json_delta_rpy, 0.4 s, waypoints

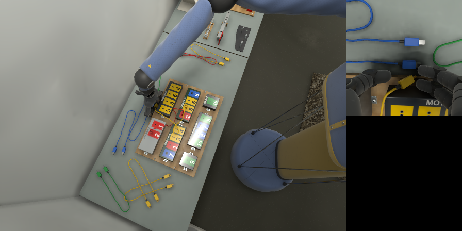R 907 -97 870, 0 0 -100, -27 -96 0, 49, tips 0 -36 160, 15 35 161, -15 35 161. Base. Camera 674 315 2005, 9 -31 -95, -99 -14 -5

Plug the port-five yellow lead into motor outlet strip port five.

{"arm": {"position": {"x": 2.1, "y": 1.6, "z": -2.9}, "grip": 0.23, "thumb": {"thumb_x": 0.0, "thumb_y": 8.5, "thumb_z": -1.4}, "index": {"index_x": 0.0, "index_y": -7.8, "index_z": -1.3}, "middle": {"middle_x": 0.0, "middle_y": -7.8, "middle_z": -1.3}}, "base": {"forward": 0.0, "left": -0.2, "turn_left": 0.0}}
